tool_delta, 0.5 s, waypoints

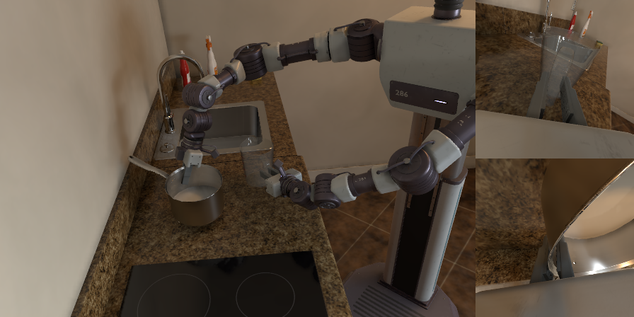R -252 747 1021, -33 93 -17, 37 -4 -93, 8. L 21 753 1066, -49 17 85, 87 0 50, 21. Camera 1757, -5 54 84, 100 9 0

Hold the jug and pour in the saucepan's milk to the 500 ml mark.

R480535438493500468493 L500501500500500500479
